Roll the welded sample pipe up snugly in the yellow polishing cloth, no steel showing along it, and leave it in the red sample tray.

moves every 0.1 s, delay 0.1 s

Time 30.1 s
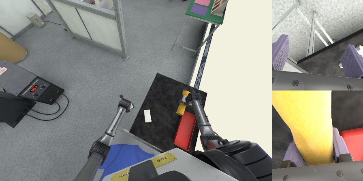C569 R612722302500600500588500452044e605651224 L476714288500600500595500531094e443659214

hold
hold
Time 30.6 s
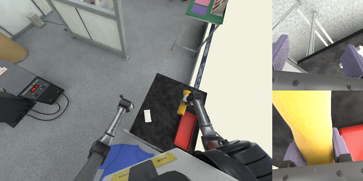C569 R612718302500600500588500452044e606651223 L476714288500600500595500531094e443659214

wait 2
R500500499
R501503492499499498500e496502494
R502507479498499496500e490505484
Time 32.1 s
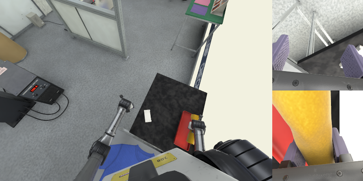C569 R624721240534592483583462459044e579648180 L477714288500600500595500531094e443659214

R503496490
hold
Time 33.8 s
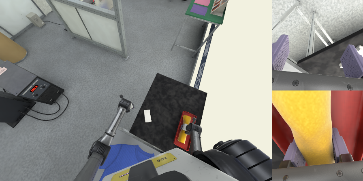C569 R611738243504600499589496455044e577650182 L477714288500600500595500531094e443659214

hold
R499501500
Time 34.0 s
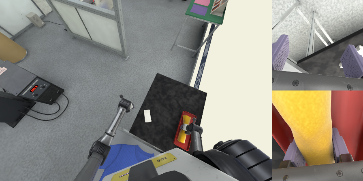C569 R610739243500600500589500455044e578649182 L477715288500600500595500531094e443659214

hold
hold
R500499500
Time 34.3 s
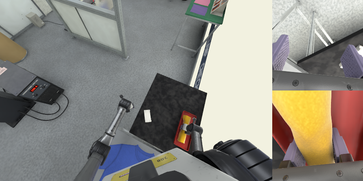C569 R610739243500600500589500455044e578649182 L477715288500600500595500531094e443659214

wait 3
R500500500500500500510
R500500500500500500509
hold
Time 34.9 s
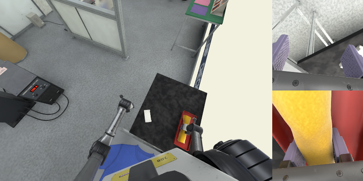C569 R610739243500600500589500455044e578649181 L477714288500600500595500531094e443659214

hold
hold
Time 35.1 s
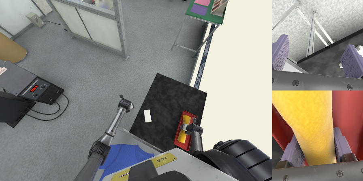C569 R610738243500600500589500455050e578649181 L477714288500600500595500531094e443659214

R500494500
R499483500500500500527
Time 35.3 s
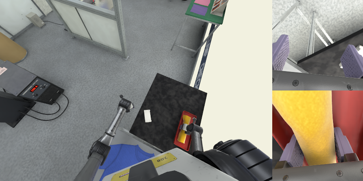C569 R610738243500600500589500455053e578649181 L477714288500600500595500531094e443659214

R498472501
R496464502
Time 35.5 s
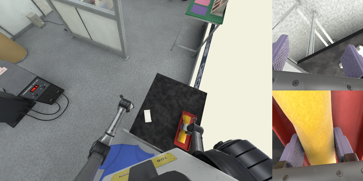C569 R610735243500600500589500455053e578648180 L477714288500600500595500531094e443659214

R495458503
R493453504
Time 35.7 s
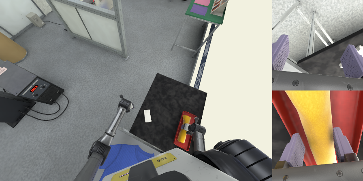C569 R610730243500600500589500455053e577647177 L477714288500600500595500531094e443659214

R495463503
R497482501
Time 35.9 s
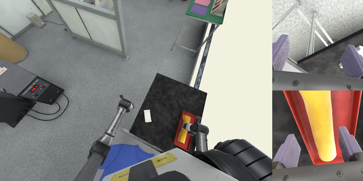C569 R608718244500600500589500455074e577644174 L477714288500600500595500531094e443659214

hold
hold
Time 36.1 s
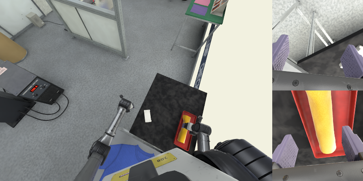C569 R607714244500600500589500455080e577644172 L477714288500600500595500531094e443659214

hold
hold
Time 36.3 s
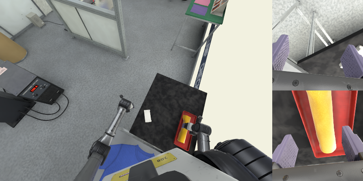C569 R607714244500600500589500455080e577643172 L477714288500600500595500531094e443659214

hold
hold
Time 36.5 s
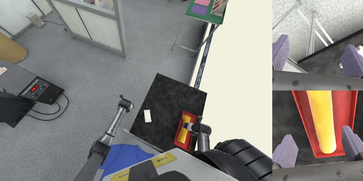C569 R607714244500600500589500455080e577644172 L477714288500600500595500531094e443659214

hold
hold
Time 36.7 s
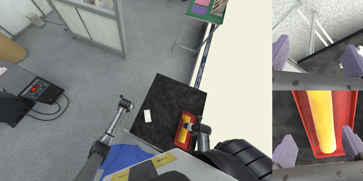C569 R607714244500600500589500455080e577644172 L477714288500600500595500531094e443659214

hold
hold
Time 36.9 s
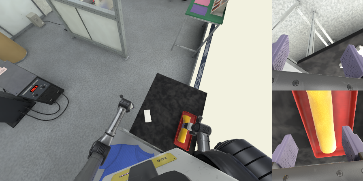C569 R607714244500600500589500455080e577644172 L477714288500600500595500531094e443659214

done
